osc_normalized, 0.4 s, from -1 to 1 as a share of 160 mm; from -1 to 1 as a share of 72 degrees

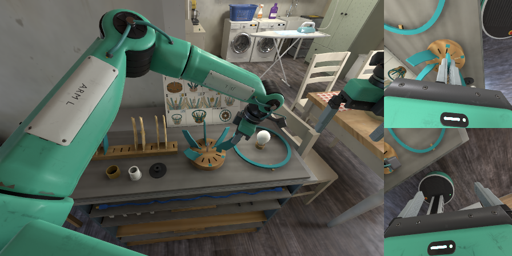R 499 -280 338, 0 0 -100, 0 -100 0, 110. L 575 -39 167, 4 26 -97, -98 18 1, 4. Base. Head 14 42. Camera 137 18 603, 72 18 -67, 24 -97 0

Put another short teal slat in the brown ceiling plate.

[0.000, 0.000, 0.000, 0.000, 0.000, 0.000, -1.00, -0.002, 0.004, -0.133, 0.002, -0.006, 0.000, 0.99, 0.000, 0.000, 0.000, 0.000, 0.000]
